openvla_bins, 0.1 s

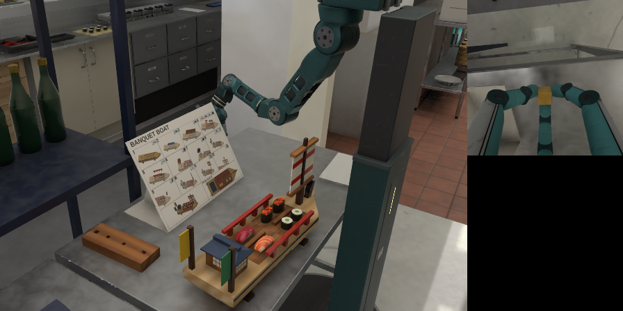R -74 -59 1773, -1 89 46, 93 -16 34, 18, tips 0 -19 152, 16 9 152, -13 7 151. Base. Camera 831, 2 -89 -46

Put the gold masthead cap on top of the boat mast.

128 107 124 128 137 130 5 128 128 128 128 128 128 130 127 127 128 128 128
